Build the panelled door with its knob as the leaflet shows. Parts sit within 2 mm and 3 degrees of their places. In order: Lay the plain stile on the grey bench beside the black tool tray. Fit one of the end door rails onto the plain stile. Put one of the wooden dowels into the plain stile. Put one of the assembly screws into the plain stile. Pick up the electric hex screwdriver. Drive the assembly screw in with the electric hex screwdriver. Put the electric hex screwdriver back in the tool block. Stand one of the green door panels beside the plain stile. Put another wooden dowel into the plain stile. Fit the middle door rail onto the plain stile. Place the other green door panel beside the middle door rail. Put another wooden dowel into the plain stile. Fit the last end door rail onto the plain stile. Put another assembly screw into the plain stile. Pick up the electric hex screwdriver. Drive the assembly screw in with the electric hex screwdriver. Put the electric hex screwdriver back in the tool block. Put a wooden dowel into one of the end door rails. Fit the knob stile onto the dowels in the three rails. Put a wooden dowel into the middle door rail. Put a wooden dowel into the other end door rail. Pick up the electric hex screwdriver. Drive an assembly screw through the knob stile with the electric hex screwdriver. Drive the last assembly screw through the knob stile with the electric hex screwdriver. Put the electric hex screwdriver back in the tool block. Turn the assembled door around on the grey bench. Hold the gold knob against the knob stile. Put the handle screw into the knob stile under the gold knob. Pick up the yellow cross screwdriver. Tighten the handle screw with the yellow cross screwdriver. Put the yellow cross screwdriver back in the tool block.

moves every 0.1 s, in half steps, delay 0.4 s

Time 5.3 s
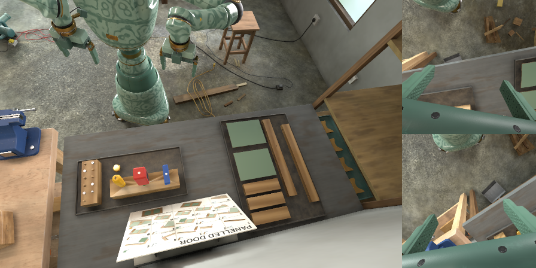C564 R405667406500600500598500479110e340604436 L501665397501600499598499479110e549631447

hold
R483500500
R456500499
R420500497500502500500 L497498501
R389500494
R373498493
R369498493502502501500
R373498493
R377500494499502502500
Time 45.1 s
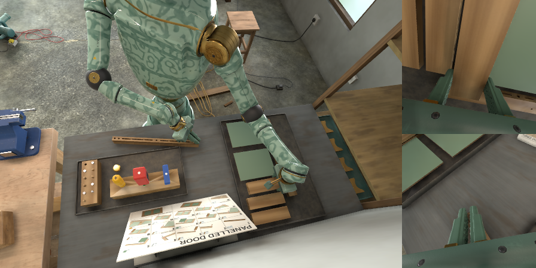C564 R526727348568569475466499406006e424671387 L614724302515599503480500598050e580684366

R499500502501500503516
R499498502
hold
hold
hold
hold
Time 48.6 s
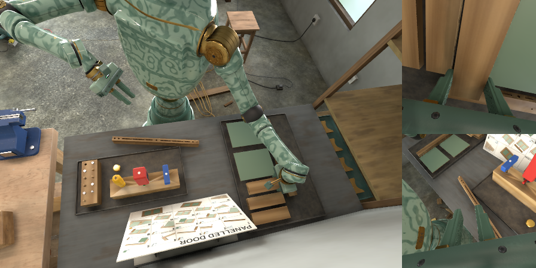C564 R457666362566571476466500406022e360631413 L615724302515599503480500598050e580684366

B500498507
B501494520
B502489536
B502484549
B502481560
B503479568
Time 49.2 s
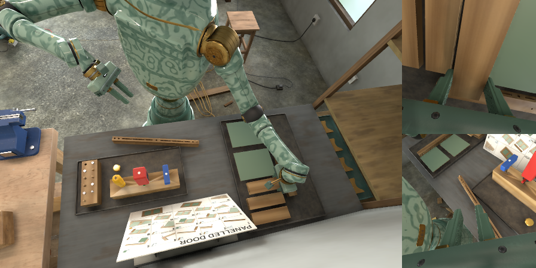C564 R457666361567571477467500406022e360631412 L615725303515599503480500598050e580684367

B504477573
B504476575
B504477575
B504478571
B503481563
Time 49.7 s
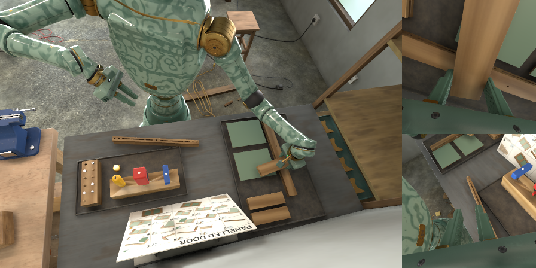C564 R463666360570571489485500401022e358631392 L629724331514599506462500592050e583684387

B502484552
B501488539
B501492526
hold
hold
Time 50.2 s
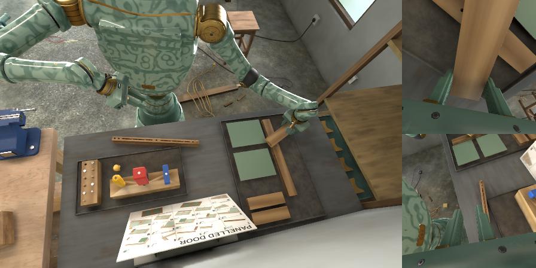C564 R472666359570571508511500401022e362631362 L639724374512599509439500579050e580684416

hold
hold
hold
hold
hold
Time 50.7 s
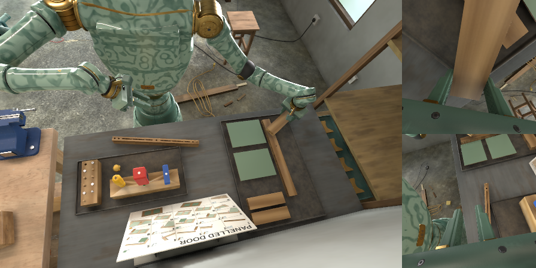C564 R474666359569571514519500402022e364631353 L640725388512599510433500574050e578684425

L490490488498492493500
L477480470497484484500
L461470450495472473500
L445462434491462465500
L430458424488458457500
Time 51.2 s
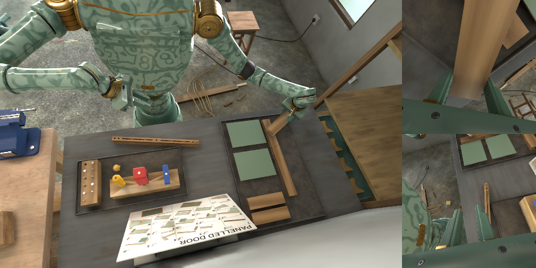C564 R474666359569571513519500402022e364631353 L640724388512599510433501574050e578684425

L419460424480458455500
L407464426472462454500
L401468433465468456500
L394476439460474458500e401540498
L389482448454482462500e402534518
